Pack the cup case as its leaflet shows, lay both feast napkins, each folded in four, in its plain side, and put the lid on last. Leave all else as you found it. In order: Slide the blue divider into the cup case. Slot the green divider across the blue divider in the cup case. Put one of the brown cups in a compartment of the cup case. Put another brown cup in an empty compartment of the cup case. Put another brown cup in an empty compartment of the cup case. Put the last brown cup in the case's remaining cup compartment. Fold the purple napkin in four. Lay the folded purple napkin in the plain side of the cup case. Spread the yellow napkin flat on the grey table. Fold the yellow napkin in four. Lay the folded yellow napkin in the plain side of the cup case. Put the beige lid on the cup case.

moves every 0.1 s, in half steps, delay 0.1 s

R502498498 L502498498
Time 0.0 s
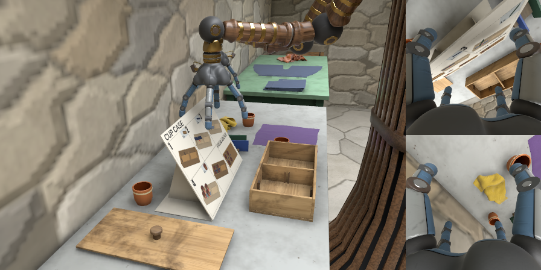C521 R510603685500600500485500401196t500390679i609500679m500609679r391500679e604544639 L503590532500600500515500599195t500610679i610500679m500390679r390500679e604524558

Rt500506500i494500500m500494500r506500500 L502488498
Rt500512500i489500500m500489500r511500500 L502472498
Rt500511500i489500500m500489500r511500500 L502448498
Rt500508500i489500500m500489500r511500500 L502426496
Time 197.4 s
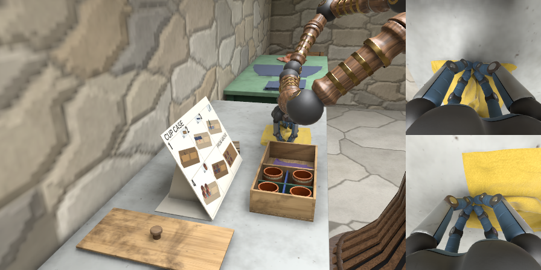C521 R598647650501600507413504451007t500487680i515499679m499514679r487500680e653516709 L582647594499600493413495451008t500511680i515498680m501484679r485500679e572574495

Ri494501499r502500498 Lm499505500r505500500
Rt500508496i493501496m501492496r510500494 L502504498m499505500r505499500
Rt500518491i481501488m500478488r524500486 Lm499506500r500499500
Rt500526484i469501477m500466477r535500475 Lt500491495i486500493m499512493r512499493
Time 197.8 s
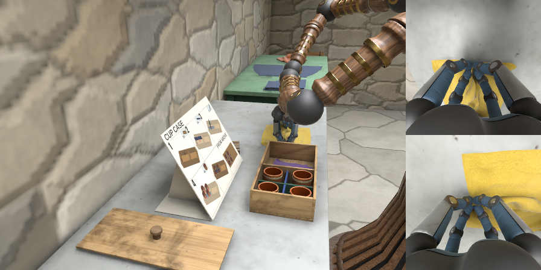C521 R598646650501600506413504451008t500487680i513499679m500515679r488500680e653516709 L582647595499600493413496451006t500513680i515500680m501487680r488501680e572574495

R502502498t500528481i465501473m500463472r539500470 L501504496t500481489i473500483m499525483r526498483
Rt500526482m500464473r536500472 Lt500473482i463500472m499536471r537498472
hold
Lm498535473
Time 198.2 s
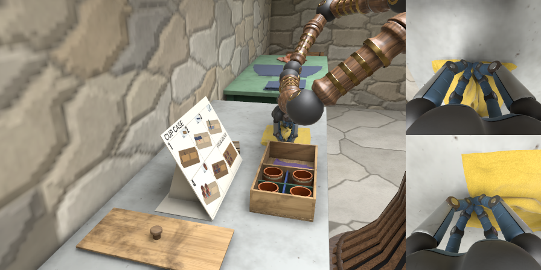C521 R597647650501600506413504451003t500490679i512500679m500512679r491500679e653516709 L582647594499600493413496451002t500510678i513498679m502489679r489502679e572574495

hold
Ri466500474
R502498500 L501498496
R502488500 L501488494500500502500
R504474501502500500500 L499474494
R505460503 L499460494
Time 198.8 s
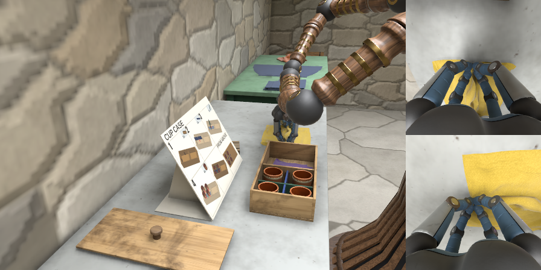C521 R598645650501600507413505451002t500490679i512500678m500512679r491500679e653515709 L582645594498600493413495451002t500510678i513498679m502489679r489502679e572574495

R503458504 L501458492
R502464502 L501466492
R502478502 L499478494
R502490500
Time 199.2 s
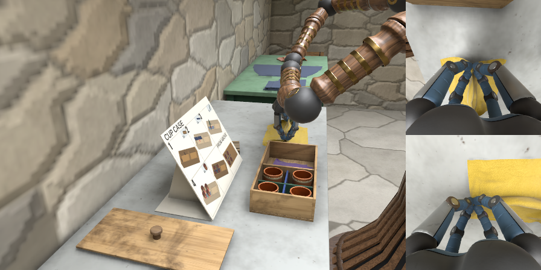C521 R598637651501600507413505451002t500490679i512500678m500512679r491500679e654509711 L582637593498600494413495450002t500510678i513498679m502489679r489502679e570572494

hold
hold
hold
hold
R506484497498500500500 L508482497
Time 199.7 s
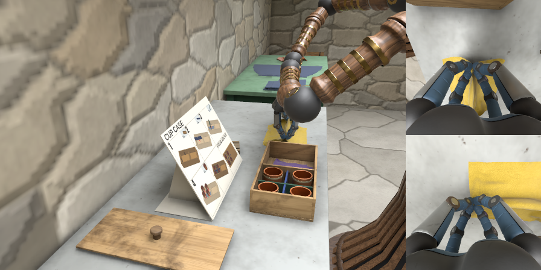C521 R598637652501600507413505451002t500490679i512500678m500512679r491500679e655508711 L581637593498600493413495450002t500510678i513498679m502489679r489502679e570572494

R514464496496500499500e513470506 L515464494502500498500e490486498
R533436491492500499500e530448511 L531436489505500495500e466456489
R554418483490500498500 L550418482507500493500e449432488
R581426475488502490500 L577424472504502487500e458440490
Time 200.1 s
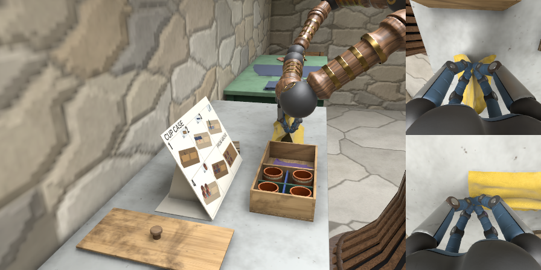C521 R603627650502600503413503451002t500490679i512500678m500512679r491500679e659501712 L586627592500600496413498450002t500510678i513498679m502489679r489502679e567567493

R602446468489502483500 L600444466499502480500e473458496
R614468464491502479500 L612466464494502477500e492490501
R620484463492502475500 L615484462492502475500e493490507
R622496463492502473500 L617496461492502473500e501502506
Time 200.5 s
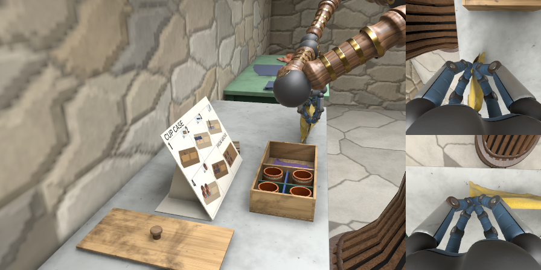C521 R625616644513599496413510452002t500491679i512500678m500512679r491501679e670491715 L608616585513599495413509451002t500510678i513498679m502489679r489502679e561559492

R616508466492502475500 L612508462492502475500e516526500
R589550472495502481500 L585552473495502481500i465502474e531546491
R550592482498500488500 L548594484496502488500e532548483
R494604499500500498500 L494602501500500498500e522532484
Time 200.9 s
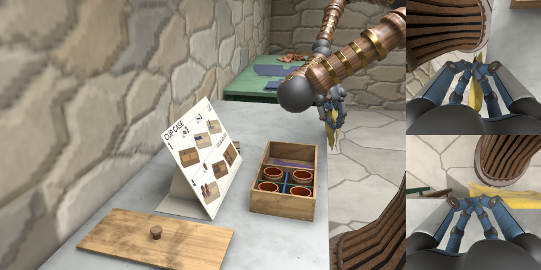C521 R647623637528596491415520452002t500491679i512500678m500513679r491501679e675496716 L629623578527596491415520452002t500510678i513498679m502489679r489502679e564563492

R446586515503500508500 L446586515503500508500e506510489
R411550526506500513500 L409552524506500513500e489486496
R391518531507500517500 L391518529507500517500
R390500533505500521500 L388498532507500521500
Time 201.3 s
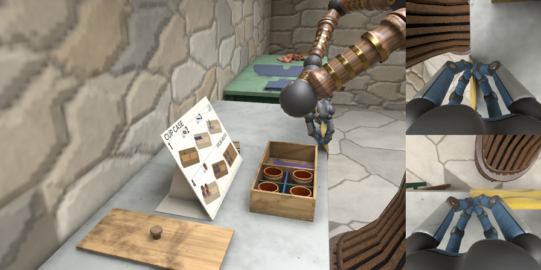C521 R633639642523597493414517452001t500491679i511498678m500512679r491501679e669510715 L615639582522597493414516452002t500510678i513498679m502489679r489502679e566566490

R395494530505500521500 L396496532507500521500
R397492530507500521500e473496494 L398494532507500521500e491484505
R399494530507500521500e468496491 L399492530507500519500
R411494526505500517500 L411494524506498515500
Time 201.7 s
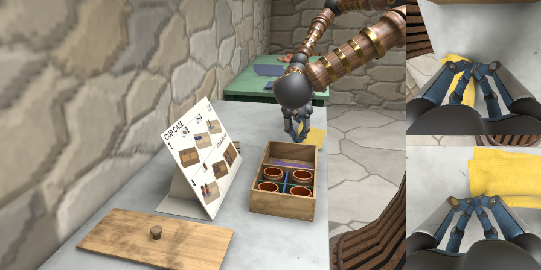C521 R609639649508600498412506453001t500491679i511498678m500512679r492501679e663510713 L591639590508600497412505453002t500510678i513498679m502489679r489502679e562560491

R424496522504500514500 L424496522504498514500
R444498517 L444498517
R461498510 L461500510
R480498503 L480500503502500502500
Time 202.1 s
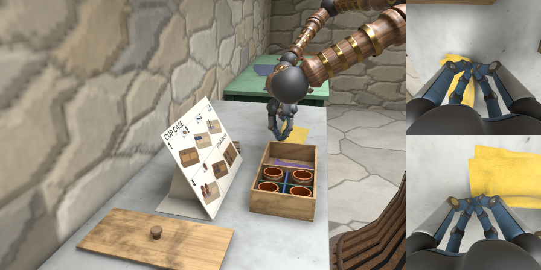C521 R594638654501600500412501453001t500491679i511498678m500512679r492501679e658510712 L575638595501600499412500452002t500510678i513498679m502489679r489502679e559556493

R496498499501500504500
hold
L504498499500500502500
hold
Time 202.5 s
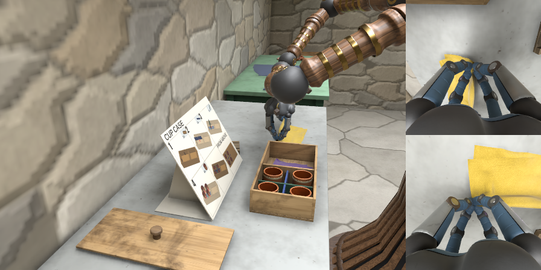C521 R592638654500600500412500453001t500491679i511498678m500512679r492501679e658510712 L574638595501600500412500452002t500510678i513498679m502489679r489502679e559556493

hold
hold
Ri468502476 Lt500477484
R502498498t500517488i476502482m500474481r526499480 Lt500484488i473502481m498526480r526498481
Rt500500496i495501494m500494493r504498493 Lt500500496i493502493m498506492r506498493
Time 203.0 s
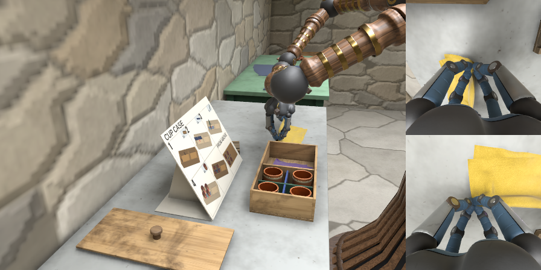C521 R592638654500600500412500453001t500491679i511499678m500512679r491502679e658510712 L574638595500600499412500452002t500510678i513498679m502489679r489502679e559556493

Rt500487500i511502500m500510499r486498500 Lt500513501i509502499m498489499r489498499
Rt500486501i514502502m500513501r483499501 Lt500514501i513502501m498486501r486498501
Rt500488502i515502504m500514503 Lt500514503i515502503m499484503r485498503
Ri507500502m500507502r493500502 Lt500505501i507501502m500492502r492499502
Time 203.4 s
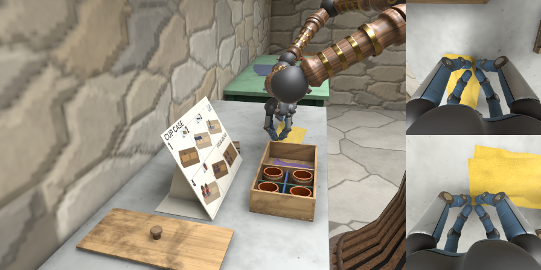C521 R592638655500600500412500453023t500479679i521500678m500521678r479500678e658510712 L574638595500600499412500453024t500523678i521500678m500479678r479500678e559556493

Lm500498500r498500500
R502496498i499500500m500499500 L502496498t500499500i499500500m500501500r501500500
R502486498 L502486498
R502472498502500498500 L500472498m500501500
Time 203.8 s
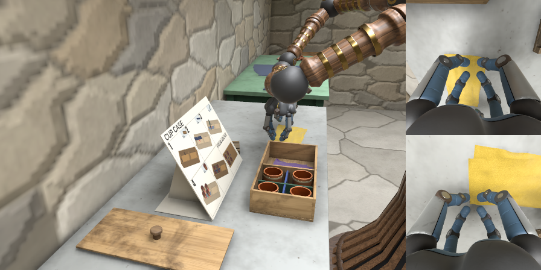C521 R592638654500600500412500453031t500475679i525500679m500525679r475500679e658510712 L574638595500600499412500453032t500526679i525500679m500474679r475500679e559556493

R512456484e492470499 L495456509502500502500
R525446468t500498500i501500500m500502500r498500500e494464499 L490448524t500502500i502500500m500498500r498500500
R546468442500500498500t500493500i507500500m500507500r493500500e494486499 L477468546500500502500t500507500i508500500m500492500r492500500
R565498421499500496500t500487500i513500500m500513500r487500500 L466498566501502504500t500513500i513500500m500487500r487500500
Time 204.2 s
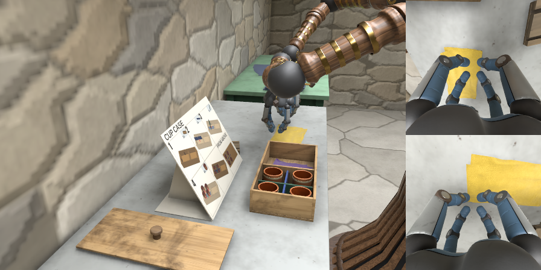C521 R595630651501600500412501453031t500475679i525500679m500525679r475500679e658504712 L573630598499600501412500453031t500526679i525500679m500475679r475500679e557552495

R573516410497500494500t500484500i517500500m500517500r483500500 L461514577501502504500t500516500i517500500m500483500r483500500
R575518407t500483500i518500500m500518500r482500500 L460518579501500506500t500517499i518500500m500482500r482500500e506486578
R574518405499500496500t500484500i518500500m500518500r482500500 L459516577503500506500t500516499i517500500m500483500r483500500
R575518407499500494500e466558479 L461516575505500505500
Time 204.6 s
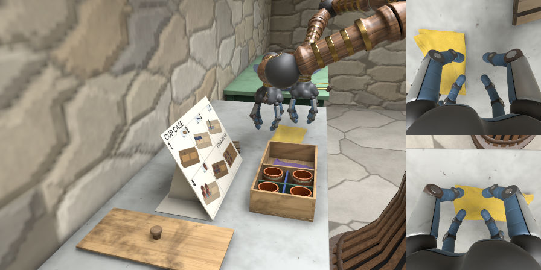C521 R612632631503600499412503453070t500455679i544500679m500544679r456500679e656511711 L563632617496600500412497453071t500546679i545500679m500455678r455500679e558549511

R565518413e468560477 L468518570505500505500t500505500
R553518423499500496500e468558475 L479520562503502506500
R515522453 L506524536
R475526486 L535526507503500504500
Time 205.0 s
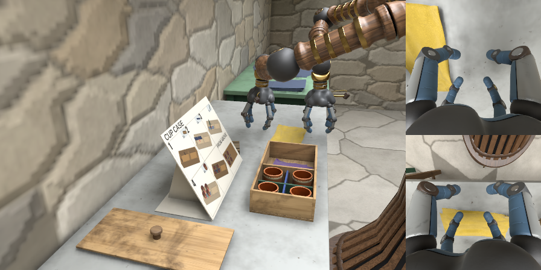C521 R624637613506600499412505453087t500447679i554500679m500554679r446500679e649525706 L557636631494600501411495454087t500553678i553500679m500447679r447500679e561548526

R452526505 L551526488
R449522512 L554522481
R457518513 L546520483
R467514509 L537514488
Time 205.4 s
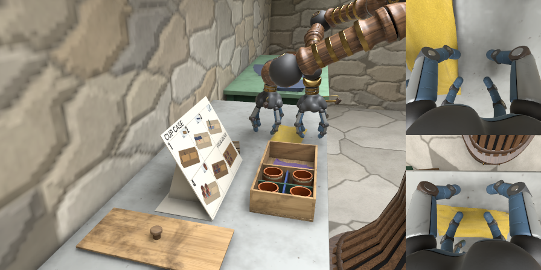C521 R616642614507600499412506453088t500447679i554500679m500554679r446500679e645528703 L566641630493600502412495454087t500553678i553500679m500446679r447500679e564552526

R482506503 L519506493
hold
R502498498500500500500
L502498498
hold
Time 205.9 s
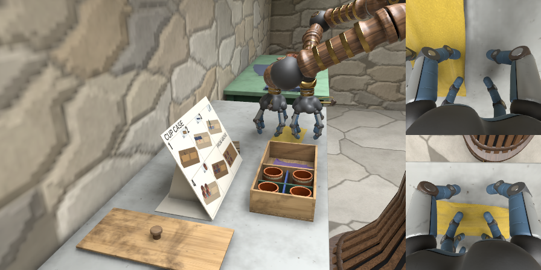C521 R611644616507600498412506453088t500447679i554500679m500554679r446500679e643528702 L571644628493600502412495454087t500553678i553500679m500446679r447500679e565554525

hold
R502502498 L506502497
R503504495 L508506499
R503508495 L506510499
R503510495 L504512499
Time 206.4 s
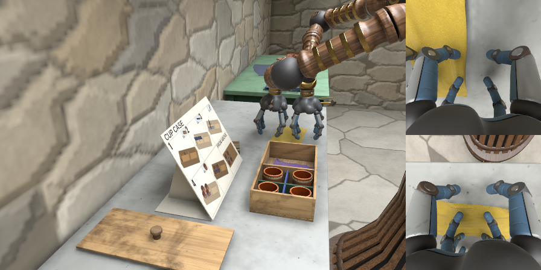C521 R611644616507600498412506453088t500447679i554500679m500554679r446500679e643529702 L572644629493600502412495454087t500553678i553500679m500446679r447500679e565555525

R502510498 L502510498
R502506498 L500508498
R502506498 L500508498
Rt500503500i497500500m500499501r502500500 L500506498t500499501i499499501m500501501r502500500
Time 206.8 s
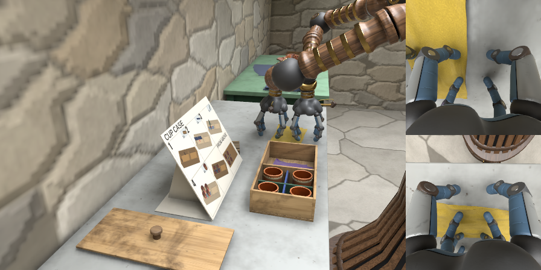C521 R611646615507600498412505453087t500447679i554500679m500553678r446500679e644530702 L572646629493600502411495454087t500553678i553501678m500447678r447500679e566556526

R500504500t500506500i495500500m500496501r505501500 L502504498t500496501i496499501m500503501r505500500
R498504500i495500500r505501500 L503504495t500495500m500503501r505500500
R498506500500500500500t500506500i495500500m500495500r505501500 L505506495t500494499i496499500m500504500r505500500
R498506502t500506500i495500500m499495500r504501500 L505506495500500500500t500494499i495499500m501504500r505500500
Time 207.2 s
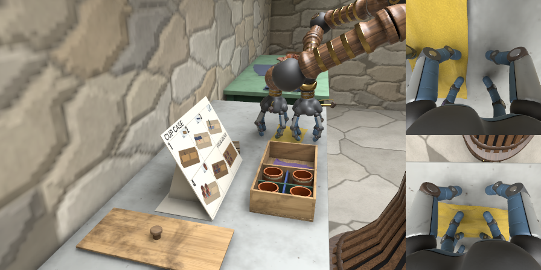C521 R611646615506600498412505453079t500452679i550500679m501550679r450499679e644530702 L572646629494600502411495454081t500550679i550501679m499449678r450500679e566556526

R498504502502500502500t500506500i495500500r504501501 L505506495500500498500t500495500m501504500r505500500
R498504500502500502500t500506500i495500500m499496501r504501501 L506506497500500498500t500496501i496499501m501503501r505500500
R498504498502500502500t500506500i495500500m499496501r504501501 L505504495499500496500t500496501i497499501m501503501r505500500
R498506498501500504500t500506500i495500500m499496501r504501501 L505504495499500496500t500495500i497499501m501503501r505500500
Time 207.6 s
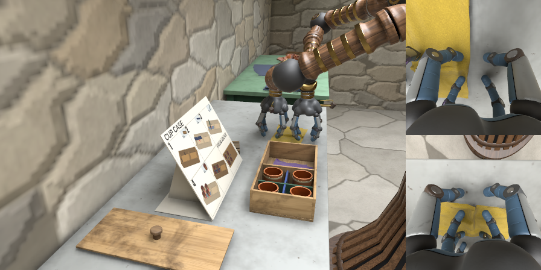C521 R610646616504600499412503453066t500459679i544500679m501545678r455499679e644530702 L573647628496600501411497454070t500544679i545501678m499454678r456500679e566557526

R498506500501500504500t500506500i495500500m499496500r505501500 L505504495500500498500t500494500i496499501m501504501r505500500
R498504500503500504500t500505500i495500500m498496500r505501500 L506504497500500498500t500494500i496499501m501504501r505500500
R498504500t500506500i495500500m498496500r505501500 L506506497497500496500t500494500i496499501m502504501r505500500
R498504498500500502500t500506500i495500500m499496501r504501501 L505506495497500496500t500494500i496499500m501505500r505500500
